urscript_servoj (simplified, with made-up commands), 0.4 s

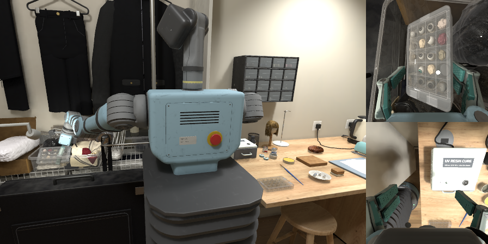R joints 68 21 46 9 -115 -16, 521 -388 406, 0 0 -100, 0 -100 0, 120. L joints 59 32 33 -1 -81 -114, 497 569 317, 9 36 -93, 99 2 10, 96. Torso joints 280. Camera -573 168 755, 94 -22 -24, -22 -97 1
right: servoj([1.1843, 0.3752, 0.8022, 0.1529, -2.0067, -0.2848])
right: rq_move(0)
left: servoj([1.0274, 0.5664, 0.5746, -0.0108, -1.4215, -1.9938])
left: rq_move(50)
set_torso([0.280])

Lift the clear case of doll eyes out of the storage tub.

left: servoj([0.8873, 0.6105, 0.8092, 0.1143, -1.4606, -1.9512])
left: rq_move(56)
